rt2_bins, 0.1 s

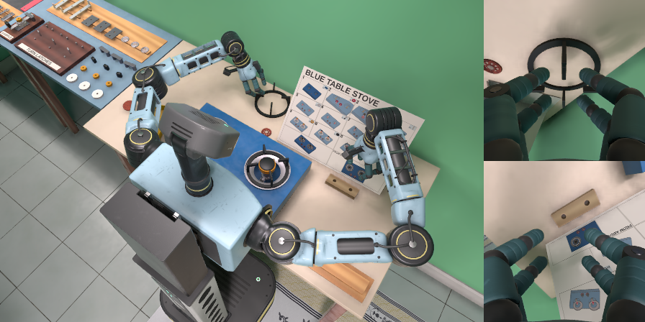R 443 -279 166, 0 0 -100, 50 87 0, 43, tips 18 -30 131, 19 30 131, -19 29 131, -19 -29 131. L 589 200 84, 19 -36 -91, 88 48 0, 31, tips 18 24 131, 19 -24 131, -19 -24 131, -19 23 131. Base. Camera -208 -353 1120, 41 34 -85, 60 -80 -3

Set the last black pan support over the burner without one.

0 128 128 128 128 128 128 155 128 128 128 128 128 128 128 128 128 128 128 128 128 128 121 128 128 128 201 128 128 128 128 128 128 128 128 128 128 128 128 128 128 128
